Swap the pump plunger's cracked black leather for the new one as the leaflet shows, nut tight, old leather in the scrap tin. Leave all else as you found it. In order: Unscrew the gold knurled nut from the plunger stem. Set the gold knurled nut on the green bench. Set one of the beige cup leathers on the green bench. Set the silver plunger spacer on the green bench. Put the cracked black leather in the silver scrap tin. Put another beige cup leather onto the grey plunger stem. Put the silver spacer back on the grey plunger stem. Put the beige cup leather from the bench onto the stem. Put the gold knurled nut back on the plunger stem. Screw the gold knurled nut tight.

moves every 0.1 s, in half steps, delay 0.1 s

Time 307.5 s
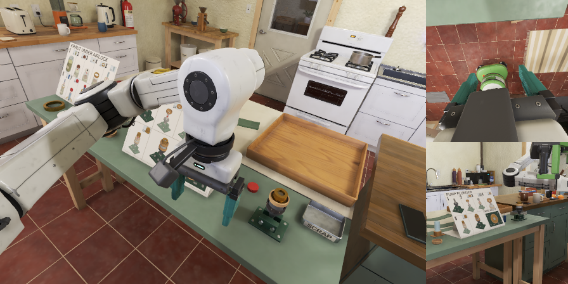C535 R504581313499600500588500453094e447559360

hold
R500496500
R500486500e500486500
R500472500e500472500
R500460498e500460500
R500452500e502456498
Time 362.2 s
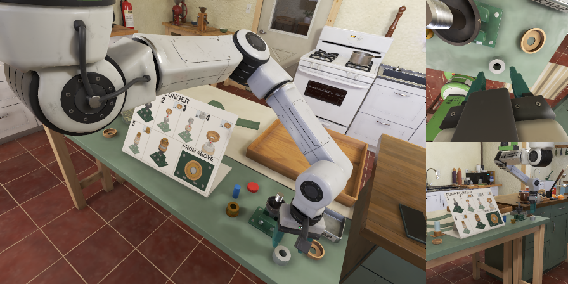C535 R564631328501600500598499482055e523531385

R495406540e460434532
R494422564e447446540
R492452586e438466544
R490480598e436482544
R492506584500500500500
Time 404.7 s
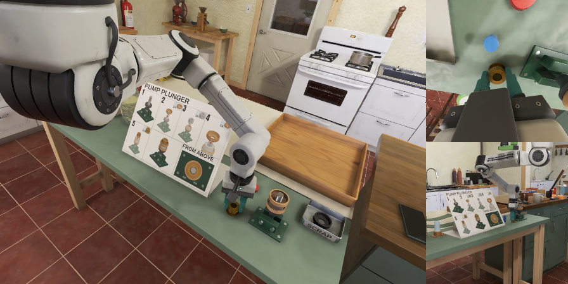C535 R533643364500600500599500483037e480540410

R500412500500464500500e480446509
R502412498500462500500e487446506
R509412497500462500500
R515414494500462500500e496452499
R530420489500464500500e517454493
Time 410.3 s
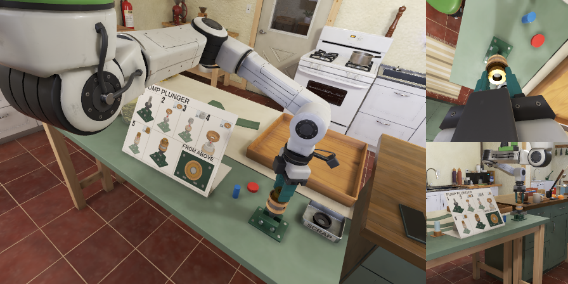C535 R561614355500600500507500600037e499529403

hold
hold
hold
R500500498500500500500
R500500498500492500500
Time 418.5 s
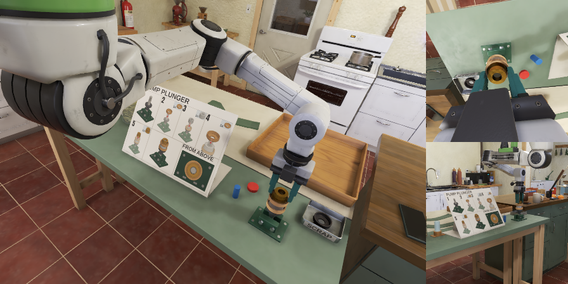C535 R562615355500600500410500543045e499530403

R500500500500388500500e500500500
R498500500498388500500
R498500498498388500500e500496500
R500498500500388500500
R502498500500390502500e505494497
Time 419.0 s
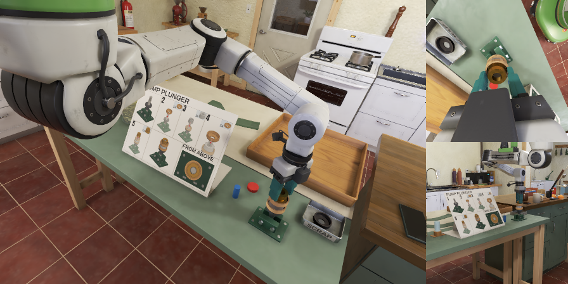C535 R561615355501600500417500444045e499530403

R500502500498390502500
R500498500500388500500
R500496500500388500500e500496500
R498500498500390500500
R500500500500390500500e502496498
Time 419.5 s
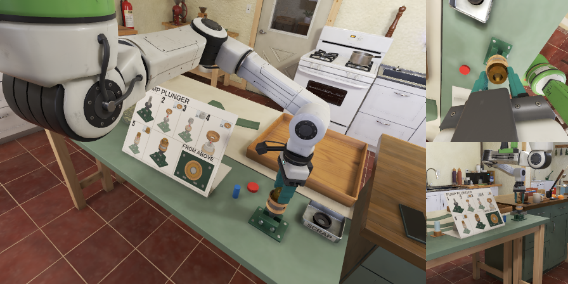C535 R562615355500600500506500400045e499529403

R500500500500388500500
R500500500500388500500e500498502
R498500498498388500500e500496500
R500500500498390500500
R500500500500390500500e500502500
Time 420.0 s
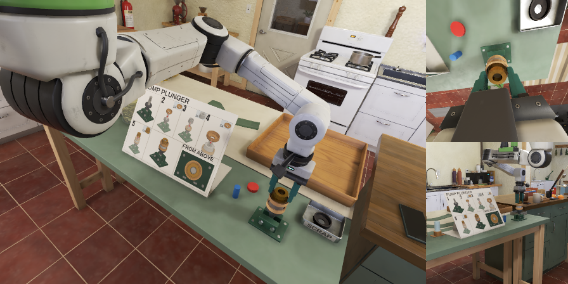C535 R561615355500600500589500455045e500528402

R500496500500388500500e502494498
R500500498500388500500
R500500500500388500500e500498500
R500498500500396500460
R500498500500432500460
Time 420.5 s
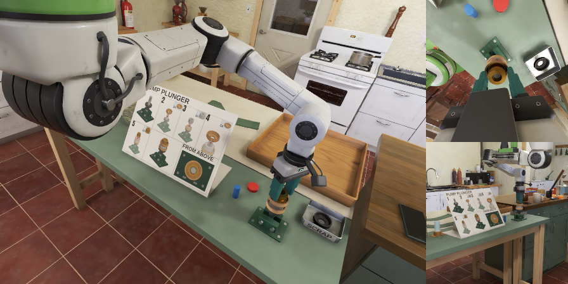C535 R561615355500600500585500553045e500529402

R500500500500468500460
hold
R500500500500498500460
hold
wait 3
R500500500500548498500e500494500
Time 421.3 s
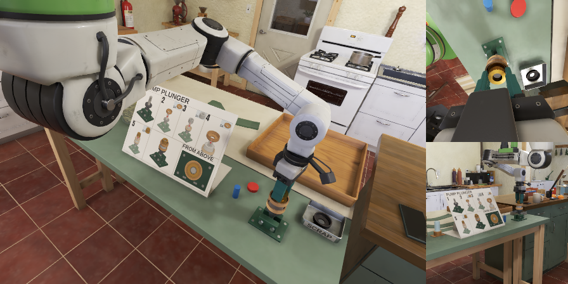C535 R561615355499600500570500571037e500529402

R500500500500594498500
R500500500500610500500e500498500
R500500500500612500500
R500500500500612500500e500498500
R500500500502612500500
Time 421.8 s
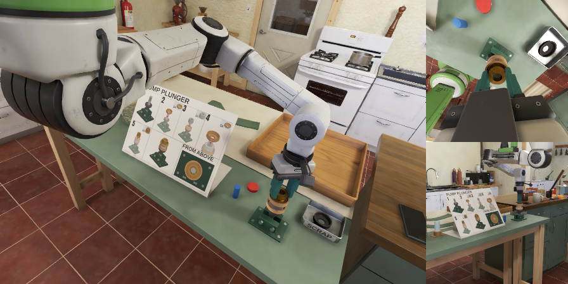C535 R561615355500600500600500504037e499529402

R500500500502612500500
R500500500500612500500e498500502
R500500500500612500500
R500500500500612500500e500498500
R500500500500612500500
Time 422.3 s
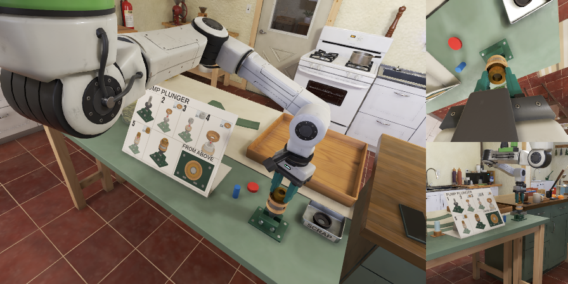C535 R562615355500600500554500416037e500529402

R500500500500612498500
R500500500500612498500e498500502
R500500502500612500500
R500500502502612500500e500496500
R500500502502612500500
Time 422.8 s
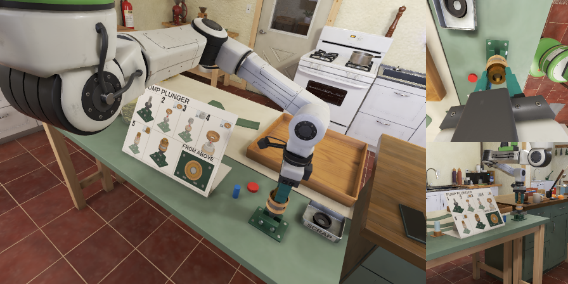C535 R562615355500600500454500411037e499530403

R500500502502612500500e500498500
R500500502500612498500
R500500502500612498500e502500498
R500500502502612498500
R500500500502612498500
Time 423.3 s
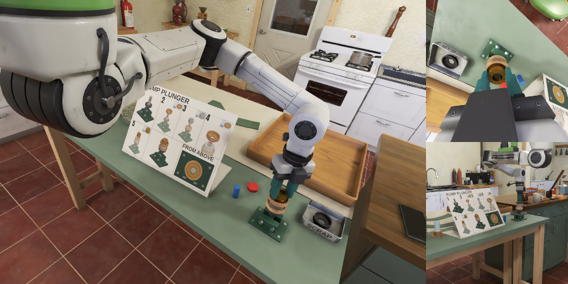C535 R561615355500600499400500495037e499530403

R500500500502612500500
R500500500500612500500
R500500500500612498500
R500500502500612498500
R500500502500612500500
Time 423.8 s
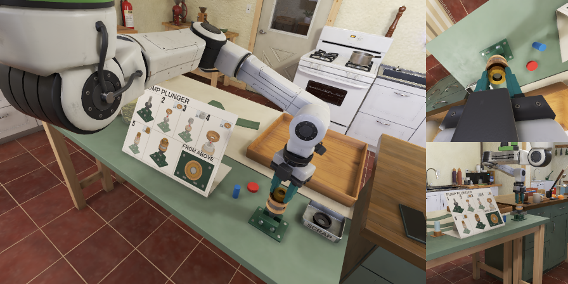C535 R561615355500600500445500584036e499532403

R500500500500612500500
R500500500500604498510
R500500500500566498509
R500500502500524500500
R500500502500504500500
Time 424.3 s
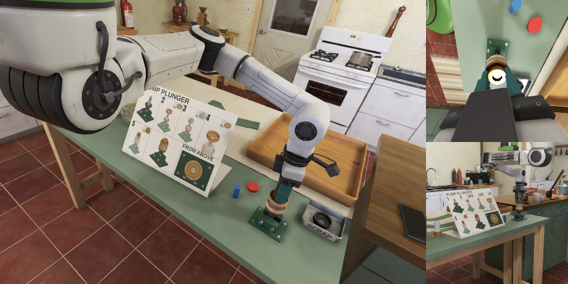C535 R561615355500600500532500595036e498534403

hold
R500498498
R500498498500492500500
R500498498500454500500
R500500498500412500500
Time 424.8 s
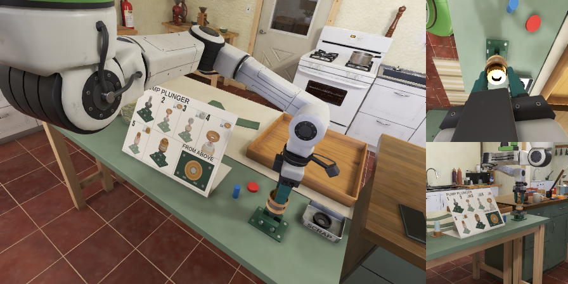C535 R561615355500600500532500595045e498534403

R500500500500392500500
R500500500500390500500
R498500500500390500500
R498498500500388500500
R500498500500388500500
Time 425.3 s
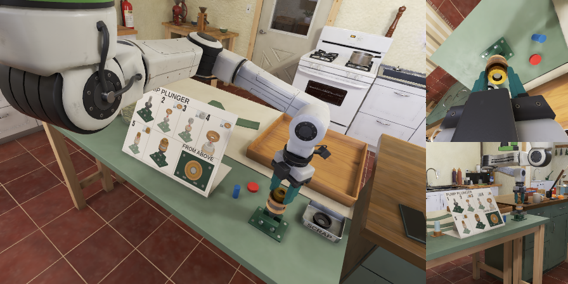C535 R561615355500600500443500582045e497538403

R500500500500388500500
R500500500500388500500
R500500500500390500500
R500500498500390500500
R500500500500388500500
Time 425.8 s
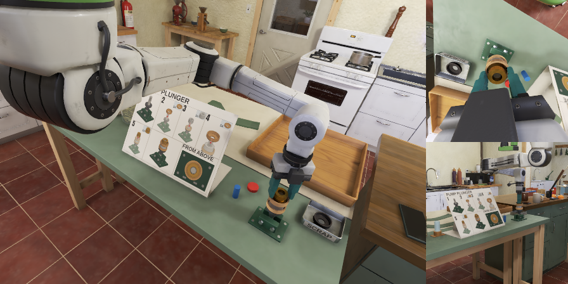C535 R561615355500600500400500492045e496544403

R500498500498388500500e529390497
R500500500500390500500e535364494
R501494504500380500500
R498498500498384500500e502484498
R498500500498388500500
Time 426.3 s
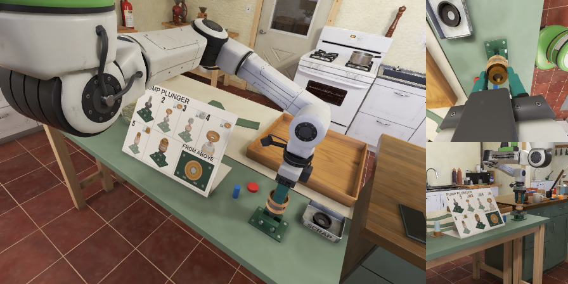C535 R562615355500600500456501410045e499530403

R500498500500390500500e502494498
R500498500500390500500
R500500500500388500500e500498500
R500500500498388500500
R500500500498390500500e500496500
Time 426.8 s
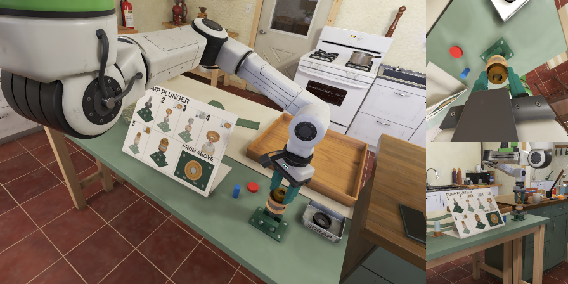C535 R561615355500600501555500417045e500529402

R500498500500388500500
R500500500500388500500e502498498
R500500500498390500500
R500498500498390500500e500496500
R498498498500388500500
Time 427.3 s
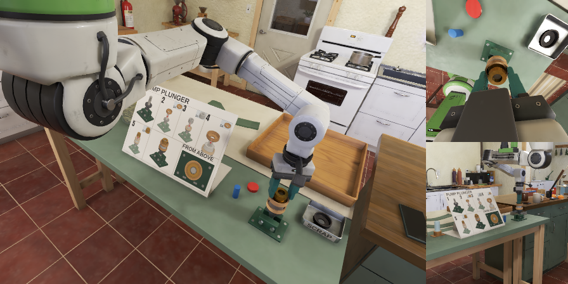C535 R561616355500600500600500505045e499530403

R498500498500396500460
R500502500500430500460e500500500
R500498500500468500460
R500498500500490500500
R500498500500498500460
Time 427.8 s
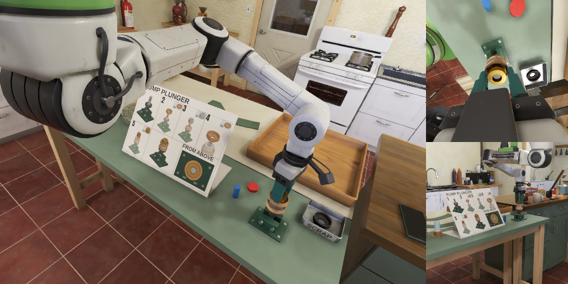C535 R561615355500600500570500571043e500529402

R500500500500500500490
R500500500500500500490
R500500500500500500490
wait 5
R500500500500548500500
R500500500500594500500e500502500
R500500500500610500500
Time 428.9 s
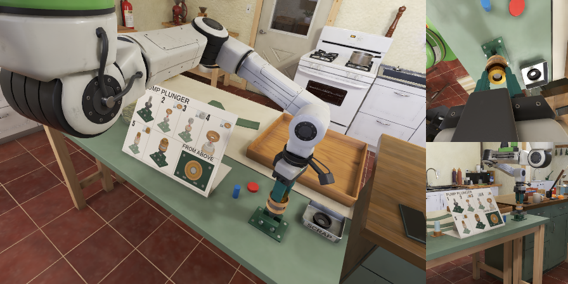C535 R561615355500600500579500562037e500529402

R500500500500610500500e500498500
R500500500500612500500
R500500500502612500500e502500498
R500500500502612500500
R500500500500612500500e500498500
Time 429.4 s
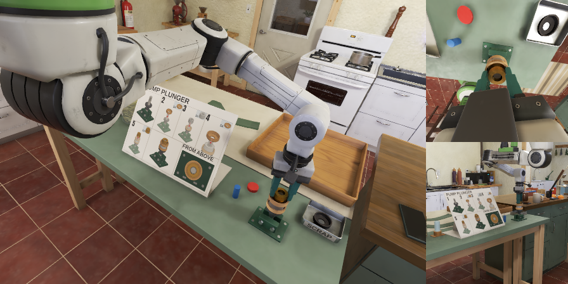C535 R561615355500600500597500474037e500529402

R500500500500612500500
R500500500500612500500e498500502
R500500500500612498500
R500500500500612498500e498500502
R500500500500612500500
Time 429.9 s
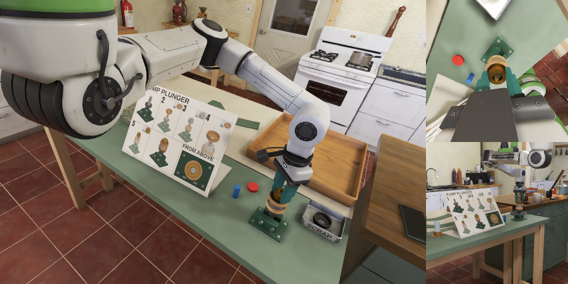C535 R562616355500600500516500401037e499530403

R500500500500612500500e500496500
R500500502500612500500
R500500502502612500500
R500500502502612500500e500500500
R500500500500612498500
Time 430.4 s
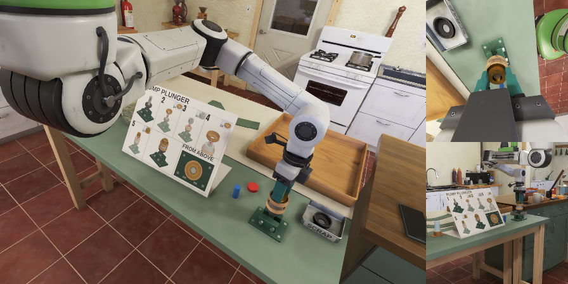C535 R561616355500600500423500437037e499530403

R500500502500614498500e502496498
R500500502502612498500
R500500502502612498500
R500500502500612498500e498500500
R500500502500612498500
